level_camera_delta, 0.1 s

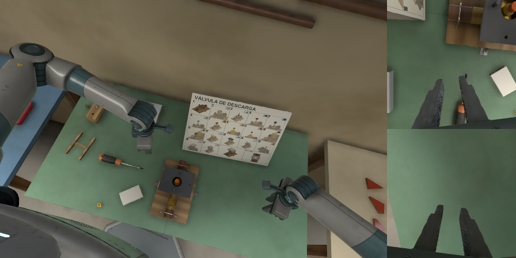R 378 889 133, 0 100 0, 48 0 88, 31. L -95 872 345, 0 100 0, 2 0 -100, 29. Base. Camera 1037, 9 89 45, 100 -10 0

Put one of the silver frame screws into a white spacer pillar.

R500500500500500500500 L449510553500487501500 B500500500
